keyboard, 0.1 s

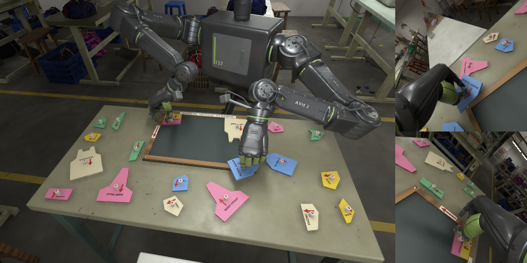R -161 548 659, -4 100 0, -100 -4 6, 15, tips 15 25 125, 15 68 126, 6 43 69, -10 41 64, -22 40 57. L 125 539 423, 1 100 -2, 30 2 96, 2, tips 15 -34 124, 16 -56 126, 6 -45 64, -10 -42 58, -22 -41 53. Base. Camera 608, -2 69 73, 100 3 0

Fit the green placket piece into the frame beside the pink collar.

R> a17 f2 s23 q5 x1 L> a12 w18 e8 x2
